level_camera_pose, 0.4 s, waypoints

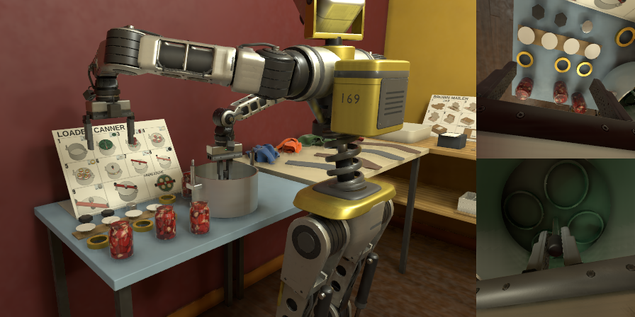R -44 370 1188, 0 100 1, -88 0 -47, 19. L -364 213 1031, 0 100 0, 73 0 69, 110. Base. Camera 469, 0 24 97, 100 0 0
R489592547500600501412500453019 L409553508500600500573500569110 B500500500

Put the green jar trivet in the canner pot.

R489596547500600501412501453000
